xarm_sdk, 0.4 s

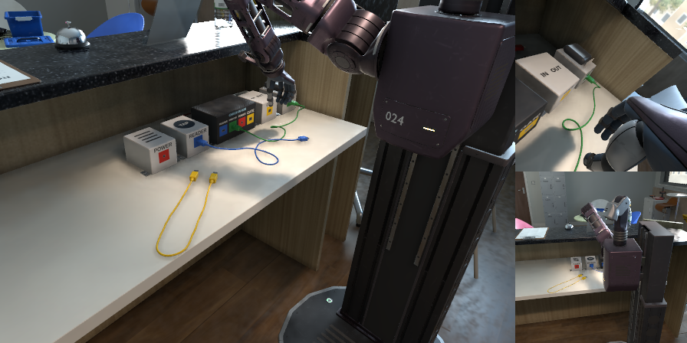R -65 -481 872, 1 -7 -100, -99 -10 0, 27, tips 13 20 104, 18 59 105, 3 59 106, -11 59 102, -23 61 92. Base. Camera 741 229 1257, -62 -59 -51, -71 71 4
arm.set_servo_cartesian([-65.2, -481.2, 871.9, -179.8, -4.3, -84.2])
arm.set_gripper_position(281)
arm.move_thumb(12.6, 19.6, 104.5)
arm.move_index(17.6, 59.1, 105.5)
arm.move_middle(3.0, 58.6, 105.6)
arm.move_ring(-10.7, 59.2, 102.2)
arm.move_little(-23.4, 60.8, 91.8)
base.move(0.0, 0.0, 0.0)

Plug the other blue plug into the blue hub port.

arm.set_servo_cartesian([-74.6, -466.7, 861.6, -180.0, -4.7, -112.7])
arm.set_gripper_position(282)
arm.move_thumb(12.5, 19.7, 104.5)
arm.move_index(17.6, 59.0, 105.5)
arm.move_middle(2.9, 58.5, 105.6)
arm.move_ring(-10.7, 59.3, 102.2)
arm.move_little(-23.4, 60.4, 91.8)
